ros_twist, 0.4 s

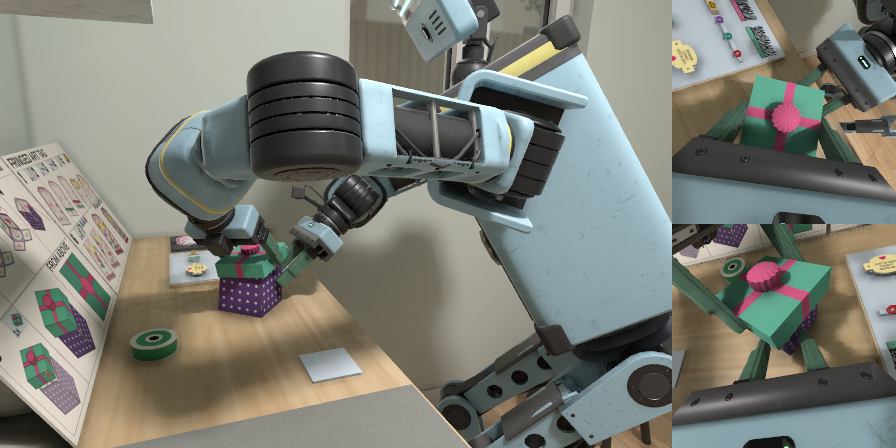R 451 164 50, 56 51 -65, 67 -75 -1, 41. L 487 199 94, -13 -68 -72, -99 7 11, 91. Base. Camera 142 900 337, 26 -94 -23, -96 -27 1

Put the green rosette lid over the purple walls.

right_twist: {linear: {x: 0.000, y: 0.000, z: 0.000}, angular: {x: 0.00, y: 0.00, z: 0.00}}
right_gripper: {position: 0.041}
left_twist: {linear: {x: -0.003, y: -0.002, z: -0.017}, angular: {x: 0.26, y: -0.28, z: -0.01}}
left_gripper: {position: 0.089}
cmd_vel: {linear: {x: 0.000, y: 0.000}, angular: {z: 0.000}}
